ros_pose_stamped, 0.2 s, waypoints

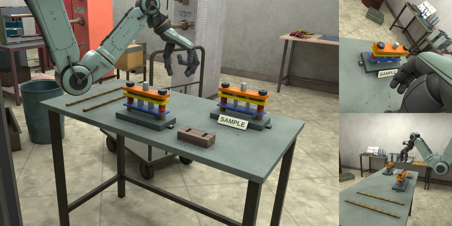R 543 122 225, 0 0 -100, 100 -9 0, 45, tips 19 24 148, 30 88 150, 8 88 150, -13 48 79. Base. Camera 218 -998 507, 24 90 -36, 97 -24 4
pose: {position: {x: 0.5429, y: 0.1218, z: 0.2251}, orientation: {x: -0.739, y: -0.673, z: 0.001, w: 0.002}}
gripper: {position: 0.0449}
thumb: {thumb_x: 0.0188, thumb_y: 0.0240, thumb_z: 0.1481}
index: {index_x: 0.0304, index_y: 0.0882, index_z: 0.1496}
middle: {middle_x: 0.0081, middle_y: 0.0878, middle_z: 0.1499}
ring: {ring_x: -0.0133, ring_y: 0.0484, ring_z: 0.0793}
base: {forward: 0.0000, left: 0.0000, turn_left: 0.000}

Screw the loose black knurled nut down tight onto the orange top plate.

finished: true
